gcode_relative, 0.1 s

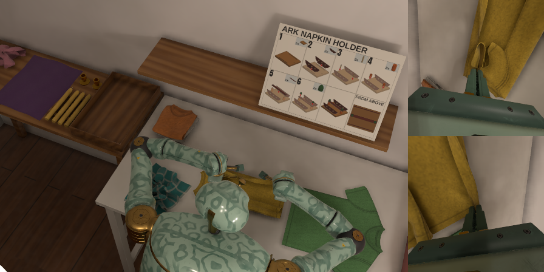R 594 -128 33, 54 5 -84, 84 9 54, 4. L 522 112 84, 44 4 -90, -89 -10 -45, 3. Base. Camera -483 -244 1648, 57 24 -78, 40 -92 1

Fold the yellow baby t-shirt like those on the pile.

T1 G91 G1 X-2.2 Y-0.1 Z-0.8 A0.0 B-1.0 C0.0 S0.0
T2 G91 G1 X-9.5 Y-1.1 Z-5.4 A-0.1 B-0.2 C0.0 S0.3
